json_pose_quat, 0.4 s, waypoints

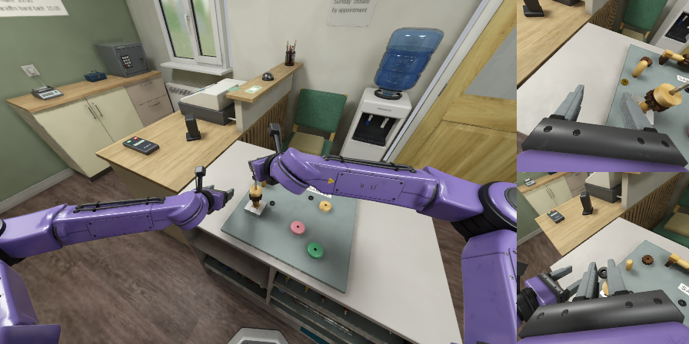R 541 38 261, 72 43 -54, 51 -86 -1, 20. L 538 164 128, 81 -15 -57, -17 -98 0, 67. Base. Camera 133 5 607, 73 5 -68, 6 -100 0
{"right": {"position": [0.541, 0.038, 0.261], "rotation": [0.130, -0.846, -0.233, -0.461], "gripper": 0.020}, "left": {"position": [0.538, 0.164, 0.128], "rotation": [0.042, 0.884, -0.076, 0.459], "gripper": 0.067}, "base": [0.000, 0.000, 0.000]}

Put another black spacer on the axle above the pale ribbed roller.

{"right": {"position": [0.541, 0.038, 0.212], "gripper": 0.000}}
